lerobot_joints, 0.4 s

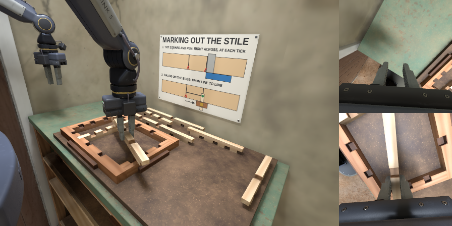R joints -29 32 -28 114 -9 39 -59, 414 -179 92, 0 -1 -100, 94 -33 1, 18. L joints 27 12 22 111 -29 60 -139, 391 299 175, 0 0 -100, 51 -86 0, 32. Torso joints 465. Base. Camera 148 -560 341, 72 60 -36, 65 -76 5
{"right_j1.pos": -29.3, "right_j2.pos": 31.9, "right_j3.pos": -28.1, "right_j4.pos": 113.5, "right_j5.pos": -9.4, "right_j6.pos": 39.5, "right_j7.pos": -58.7, "right_grip.pos": 16, "left_j1.pos": 26.5, "left_j2.pos": 12.0, "left_j3.pos": 21.9, "left_j4.pos": 110.5, "left_j5.pos": -28.8, "left_j6.pos": 59.7, "left_j7.pos": -139.4, "left_grip.pos": 29, "t1.pos": 465.0, "forward.pos": 0.0, "left.pos": 0.0, "turn_left.pos": 0.0}

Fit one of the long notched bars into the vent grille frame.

{"right_j1.pos": -35.3, "right_j2.pos": 36.1, "right_j3.pos": -21.1, "right_j4.pos": 116.0, "right_j5.pos": -11.7, "right_j6.pos": 36.5, "right_j7.pos": -60.4, "right_grip.pos": 0, "left_j1.pos": 26.5, "left_j2.pos": 12.0, "left_j3.pos": 21.9, "left_j4.pos": 110.5, "left_j5.pos": -28.8, "left_j6.pos": 59.6, "left_j7.pos": -139.4, "left_grip.pos": 29, "t1.pos": 465.1, "forward.pos": 0.2, "left.pos": -0.1, "turn_left.pos": 0.0}
